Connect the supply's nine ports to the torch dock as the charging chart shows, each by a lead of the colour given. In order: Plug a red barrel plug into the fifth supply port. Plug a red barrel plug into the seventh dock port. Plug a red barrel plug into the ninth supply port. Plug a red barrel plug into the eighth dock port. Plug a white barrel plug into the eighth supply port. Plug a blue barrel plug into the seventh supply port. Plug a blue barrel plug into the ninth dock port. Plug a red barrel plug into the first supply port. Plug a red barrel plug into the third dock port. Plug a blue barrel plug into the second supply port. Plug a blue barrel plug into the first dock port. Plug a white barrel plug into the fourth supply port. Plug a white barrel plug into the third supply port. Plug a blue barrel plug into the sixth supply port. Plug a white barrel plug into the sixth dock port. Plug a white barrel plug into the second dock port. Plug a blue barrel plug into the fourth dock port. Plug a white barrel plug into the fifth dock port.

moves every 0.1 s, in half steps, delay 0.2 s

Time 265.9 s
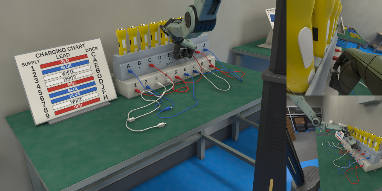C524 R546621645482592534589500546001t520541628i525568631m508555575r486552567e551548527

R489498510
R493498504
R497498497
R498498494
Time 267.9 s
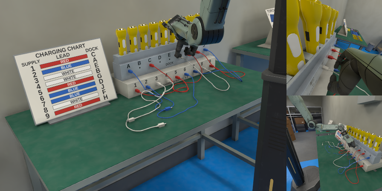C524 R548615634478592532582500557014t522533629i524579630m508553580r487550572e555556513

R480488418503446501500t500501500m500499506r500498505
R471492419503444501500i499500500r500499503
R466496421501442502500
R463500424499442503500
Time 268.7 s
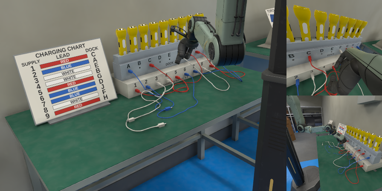C524 R535612599461592506515500599013t522534629i523579631m508553589r487549579e564566480

R434516402499430503500
R429520399499432503500
R427524400497436503500
R425526400497440503500
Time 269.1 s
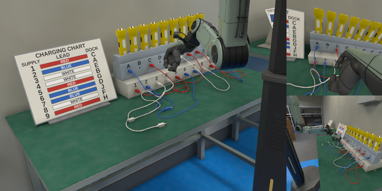C524 R521615577462592487465499594013t522534629i523579631m508553590r487549579e564567472

R425530400497446503500
R425536400497460503500
R426540402497474503500
R429550405499486503500
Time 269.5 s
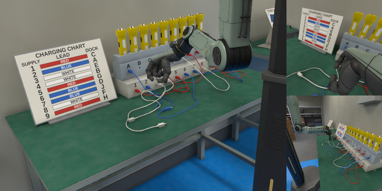C524 R505621554471591472430500571013t522534629i523579631m508553590r487549579e565567469

R434558412
R445564428
R460566448
R477556469
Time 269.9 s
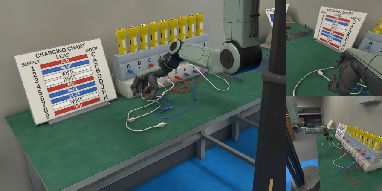C524 R490632534473591468424500564013t522534629i523579631m508553590r487549579e569566461

R489542487
R497524497
R499508498500500500500
hold
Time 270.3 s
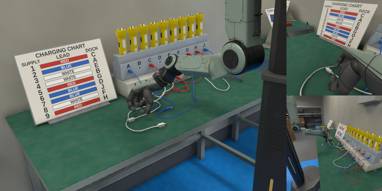C524 R485643528473591468424500565013t522534629i523579631m508553590r487549579e570566461

R500500500
R500502500
R491504497
R481506494
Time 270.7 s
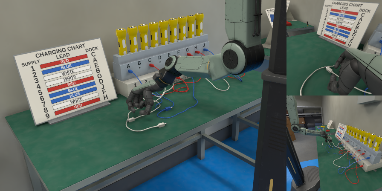C524 R485643528473591468424500565013t522534629i523579631m508553590r487549579e570566461

R479514492501500502500
R479522492504500505500
R485526494504500507500
R495524497504500505500t500501500i500498500
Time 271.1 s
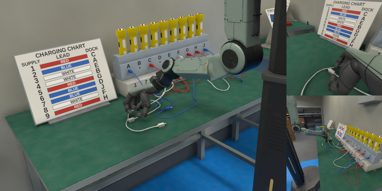C524 R482645527472591468424499565013t522534629i523579631m508553590r487549579e570566463

R503514495t500502499i500498499m500500499
R508504491499500496500t500501500i500499500m499500500
R509500489496500495500
R509500489494500496500
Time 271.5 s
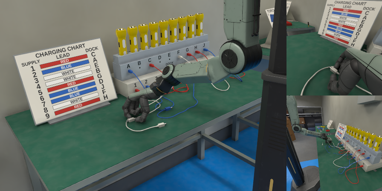C524 R480650526470591470424496564011t522535629i523578630m508553589r487549579e569566463

R506504494
R501506497499500498500m501500500
hold
R500502500
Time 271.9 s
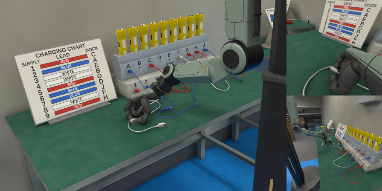C524 R482651524472591468424500565011t522535629i523578631m507553590r487549579e570566462

hold
Rt500503500i501496500
Rt500504500i501495500
hold
Ri500495500
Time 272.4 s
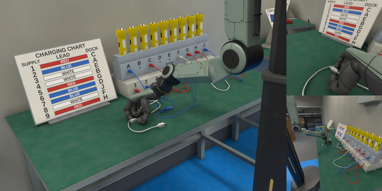C524 R482651524473591468424500565009t523536629i524577631m508553590r487549579e570566463

Rt499502500i500495500
Ri500495500
Rt500502500i501495500
Rt499499499i500499499
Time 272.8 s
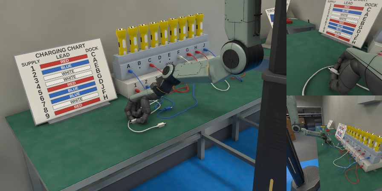C524 R482651524473591468424500565004t523539629i524571631m508553589r487549579e570566462

Rt501508496i502492495m500500498r500500498
Rt501516492i503485491m500499496r500500496
Rt502517492i503484491
Rt501511496i502489495m500500496r500500496
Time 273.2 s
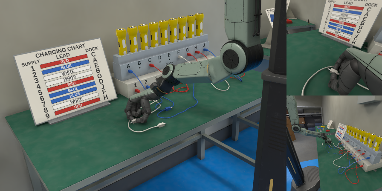C524 R482651524473591468424500565001t523540628i525568630m508553589r487549579e570566463

Rt502509497i501491496m500500496r500500497
Rm500500496r500500497
Ri500490495m500500496r500501497
hold
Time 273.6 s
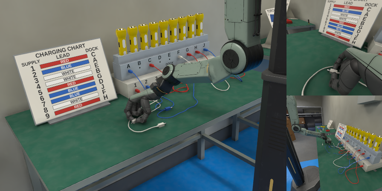C524 R482651524473591468424500565000t522541628i526568631m508552583r487549574e570566463

Rt502511496i502489494m500500496r500501497
Rt502513494i503487492r500501497
R506502506t502515493i503485491m500501497r500501497
R514500517t502510496i501488494m500501498r500501497
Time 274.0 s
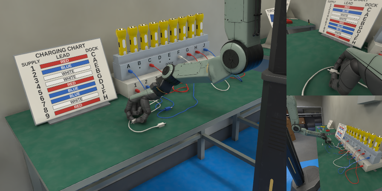C524 R482651524473591468424500564000t522541628i525568631m508552580r487550571e570566463

R514484518m500501498r500501498
R509460514t502513494i502486492m500501499r500501499
R506432517t502510496i501489494m500501499
R509410529t502511495i501488493
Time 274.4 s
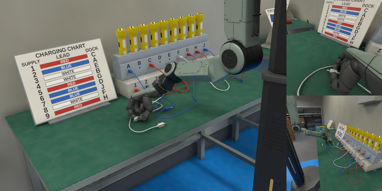C524 R484649526473591468424500565000t522541628i526568632m508553576r486551567e570566462

R516404549500502500500t503513494i502486492
R524412574500506500500t503515493i502484491
R527428588498524501500t503517491i501483489
R527448590497548499500t503519490i499482488
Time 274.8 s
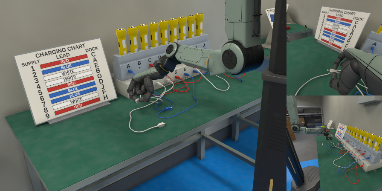C524 R487629535472591469425499566000t522541628i529567632m508554575r486552567e570566461

R527464582499562498500t504521488i503479485
R522476568502562499500
R517484558502558499500
R513488553502554499500
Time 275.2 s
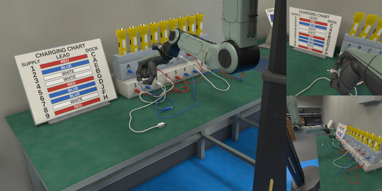C524 R493619554462590480453501588000t521541628i525567632m508554575r486552567e568566463

R510492549502552499500
R509494547502550499500
R509494546502550499500
R508496544502550499500
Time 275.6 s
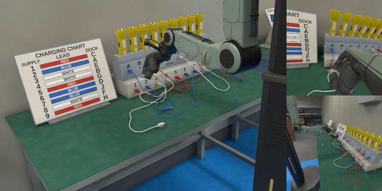C524 R496616566457590496492500600000t521541628i525567632m508554575r486552567e568566463

R506498544502550499500
R503500547499550498500
R502502550499554498500
R501504554502558499500
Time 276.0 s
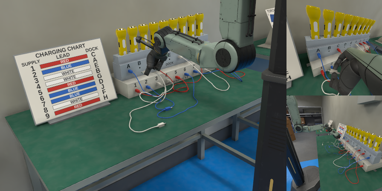C524 R498615575458590511525500597000t521541628i525567632m508554575r486552567e566567468

R498506559502562499500
R494510565499564498500
R487514563499558498500
R481516559499548498500
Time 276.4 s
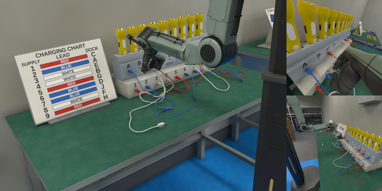C524 R499617590468590529568501573000t521541628i525567632m508554575r486552567e556566480

R479516547499530498500
R482514535
R492508520
hold
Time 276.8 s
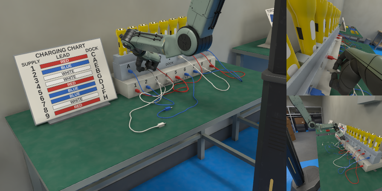C524 R495621602479591537587500549000t521541628i525567632m508554575r486552567e540560497

R500500500t504520489i503480486
Rt504516492i503484489m500500499
R498500501t503512495i501488492r500501499
Rt503510496i502489494
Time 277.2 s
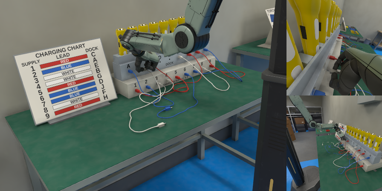C524 R495621604479591537587500550000t521541628i525567632m508554575r486552567e538558500

hold
Ri502489493m500500501r500500501
hold
hold
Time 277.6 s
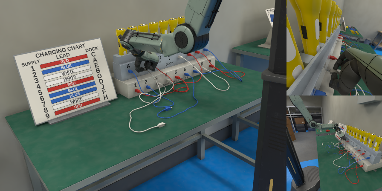C524 R495621604479591537587500550001t521541629i525567632m508554575r486553566e538558500

R496498501
R493496504
R494498506499500498500
R496500506
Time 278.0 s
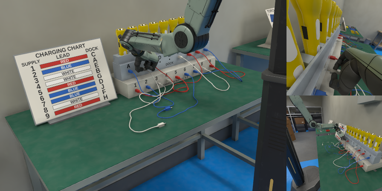C524 R494621604479591537587500550001t521541629i524567632m508554575r486552567e538558500

R496500506
R496498506
R496498506
R497500505
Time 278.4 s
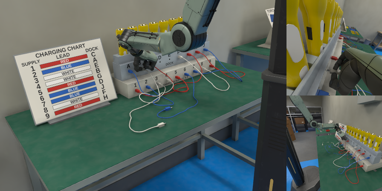C524 R493621605480591536587499550001t521541629i524567632m508554575r486552567e536557502

R497500505t503513494i503487492r500499500
Rt503515493i503486491
Rt503517492i503484490
Rt503518491i502482488
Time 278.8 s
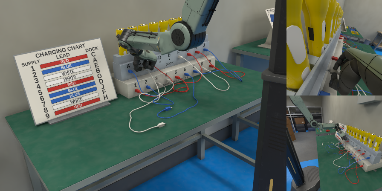C524 R493621606480591536587499550001t521541629i525567632m508554575r486552567e536557503

Rt503520489i502480486
Ri502479486
Rt504520489
hold
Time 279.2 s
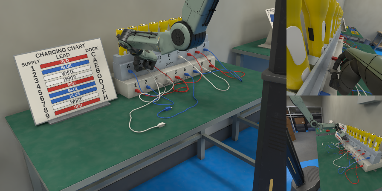C524 R493621606480591536587500549000t521542628i526568632m508554575r486552567e536557503

hold
hold
hold
hold
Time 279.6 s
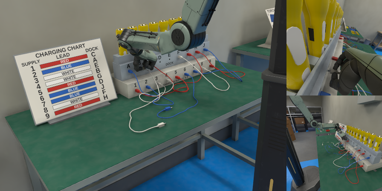C524 R493621606480591537587500549000t520542628i525568632m508554575r486552567e536557503

hold
hold
R493500504501504502500
R486500509503508503500
R485498511
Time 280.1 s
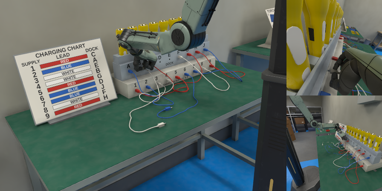C524 R493621606480591537587500550000t520542628i525567632m508554575r486552567e536557503

R487498513
R488498514
R486498515
R486498515
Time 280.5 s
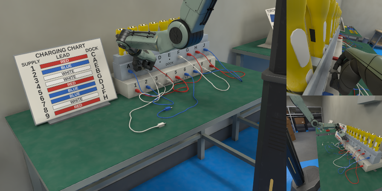C524 R492621607480590538589500546000t520542628i525568632m508554575r486552567e534555505

R487498513
R487498513
R487500513
R492500507
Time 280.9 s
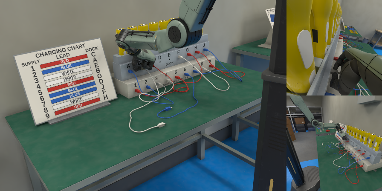C524 R491621608480590538589500546000t519542628i525568632m508554575r486552567e533555506

R496500499
R497500499
hold
hold
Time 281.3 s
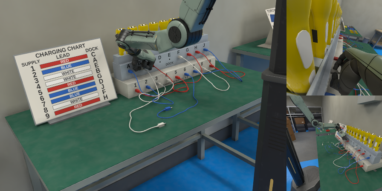C524 R491621608480590539589500546000t519542628i525568632m508554575r486552567e533555505

R497500499t503511495i502488493
R500500500t500500499i500499500
Rt500499500i500501500
Rt500499500
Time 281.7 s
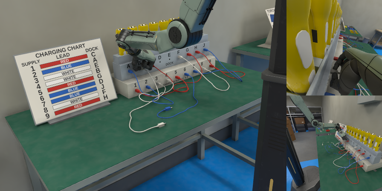C524 R491621608480590539589500546000t520542628i525568632m508554575r486552567e533555505

Rt500499500i500501500
R503500497t500499500
R512492479t500495500i499505499m500500501r500500501
R526486458t502491501i499510498m500499506r500498506
R537482433t502493501i498511497m500499507r500497508
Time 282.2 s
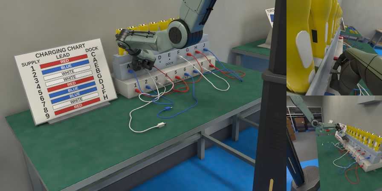C524 R491621608480590539589500547003t519540628i525570633m508554575r486552567e534555505

R544484414t502497500i499505499m500500507r500497508
R543494406500490500500t501501500i499500500m500500507r500499506
R538504410500476500500i500498500m500500506r500500504
R528508430500456500500i500498500m500499505r500500503
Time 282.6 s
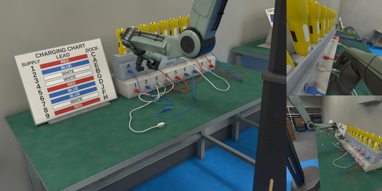C524 R497618597479590538589500547015t521533629i523580630m508553581r487549574e544562492

R517510455500438500500
R512510471500434500500
R509508476500440500500
R506506481500448500500
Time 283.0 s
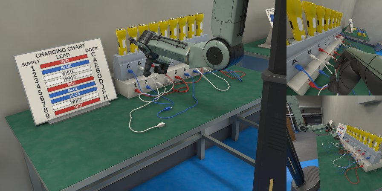C524 R504618578469590530569500572012t522534629i523578630m508553589r487548579e562567473

R505504484501454502500
R504504486503456501500
R505506488502458499500
R505504490500460500500
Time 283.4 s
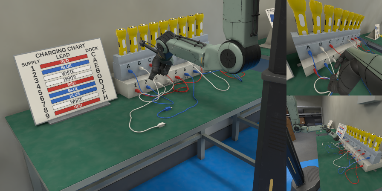C524 R505620573459590514535501594012t522534629i523578631m508552589r487548579e569566463

R503504491501460502500
R503506491501460502500
R503506491500460500500
R503504489500458500500
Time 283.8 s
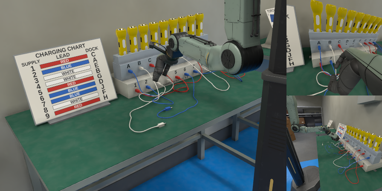C524 R506621570457590501503500600012t522534629i523578631m508552589r487548579e569566460

R503506489500456500500
R501506491500452500500
R501506489500446500500
R502508487500438500500
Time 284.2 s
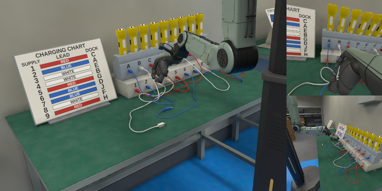C524 R507622567459590488471500596012t522534629i523578631m508552589r487548579e566566463

R501510485497432499500
R501510485497428499500
R501510485499424498500
R499510484499422498500
